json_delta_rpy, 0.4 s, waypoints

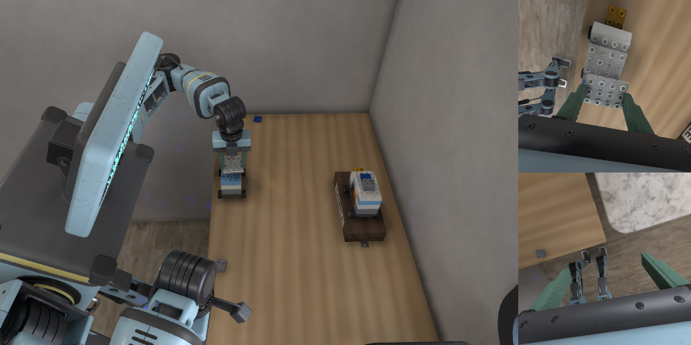R 377 -211 295, 0 0 -100, 0 -100 0, 110. L 370 367 146, 0 0 -100, 99 12 0, 56. Base. Camera 502 -498 1066, -4 67 -74, 100 6 0

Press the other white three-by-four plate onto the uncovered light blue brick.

{"right": {"position": {"x": 0.1, "y": 0.0, "z": -0.2}}, "left": {"position": {"x": -9.2, "y": -6.3, "z": -14.4}, "rotation": {"roll": -0.6, "pitch": 0.4, "yaw": -1.8}, "grip": 0.42}}
